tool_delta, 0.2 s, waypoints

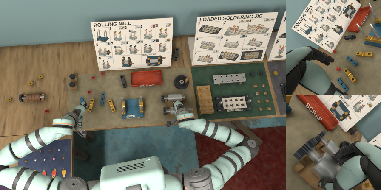R 182 1302 357, 1 100 0, -8 0 100, 32, tips 13 17 104, 19 61 105, 3 62 105. L -267 1151 290, 0 100 -1, -26 -1 -97, 81, tips 13 10 103, 17 -86 105, 3 -89 105. Base. Camera 1364, 0 95 32, 100 -1 0

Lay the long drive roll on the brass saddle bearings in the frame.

R505500491500500500485t503529490i499479493m500488496 L500501500500500500500t500500500i500496498m500500500
